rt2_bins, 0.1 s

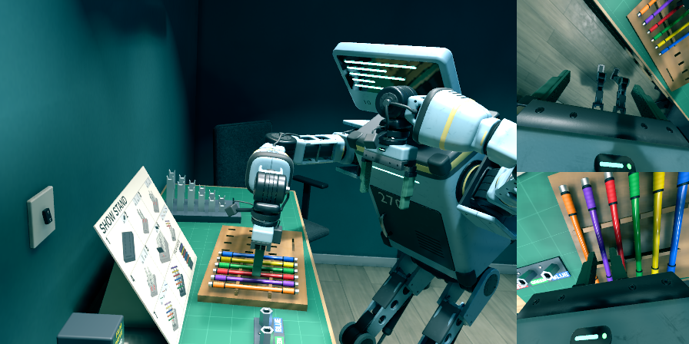R 609 -5 71, 7 -4 -100, -57 -82 0, 24. L 398 169 289, 0 0 -100, 0 -100 0, 110. Base. Camera 1175 856 601, -52 -81 -27, -85 52 6

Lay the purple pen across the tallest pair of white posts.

0 129 127 126 126 127 128 200 128 128 128 128 128 128 0 128 128 128
